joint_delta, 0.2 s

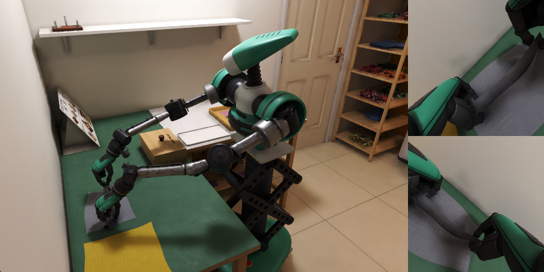R joints 74 14 -65 49 43 -56 30, 716 -93 50, 1 0 -100, 99 12 1, 0, tips 16 38 124, 18 53 125, 7 45 63, -10 43 56, -22 42 51. L joints 72 5 -54 34 38 -50 18, 728 88 15, 0 1 -100, -99 16 0, 17, tips 15 -25 125, 16 -69 125, 7 -43 74, -10 -40 66, -21 -39 59. Torso joints 245. Base. Camera 734 998 815, -36 -81 -47, -91 41 0

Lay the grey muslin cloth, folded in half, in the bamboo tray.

R501498500497501501499500t500515495i502486494m500500500r500500500l500500500 L501497500491501504497485t500494500i499504500m499500500r500500500l499500500
